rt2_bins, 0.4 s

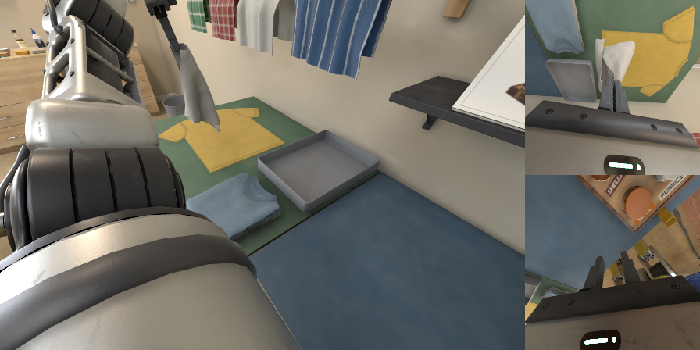R 312 -140 200, -14 10 -99, -60 -80 0, 30. L 260 716 398, 20 -4 -98, 20 98 0, 2. Base. Head 55 42. Camera 88 68 504, 43 61 -67, 82 -57 0

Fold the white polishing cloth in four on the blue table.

0 128 128 128 128 128 128 186 128 128 128 128 128 128 255 128 128 128 128 128
